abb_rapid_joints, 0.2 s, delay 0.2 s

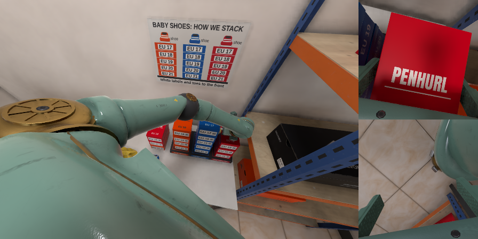R joints -10 19 -46 35 22 -15 35, 26 -310 561, 0 1 -100, 1 100 1, 110. L joints 69 2 -105 50 72 -74 -62, 572 84 900, 38 22 -90, 50 -86 0, 110. Torso joints 474. Base. Head 41 50. Camera 86 50 1507, 48 42 -77, 65 -76 0
T_ROB_R: MoveAbsJ [-10.2,18.9,-45.7,34.6,22.2,-14.8,34.9], vmax, fine, tool0;
T_ROB_R: g_MoveTo 110.0;
T_ROB_L: MoveAbsJ [68.5,2.2,-105.2,49.9,72.4,-74.0,-62.5], vmax, fine, tool0;
T_ROB_L: g_MoveTo 110.0;
Set_torso [474.1];
Set_base [0.0,0.0,0.0];
Set_head [40.9,50.4];

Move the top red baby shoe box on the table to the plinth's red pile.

T_ROB_R: MoveAbsJ [-10.5,19.1,-45.4,35.2,21.9,-15.1,35.2], vmax, fine, tool0;
T_ROB_L: MoveAbsJ [78.0,8.4,-103.7,65.9,80.8,-85.8,-55.4], vmax, fine, tool0;
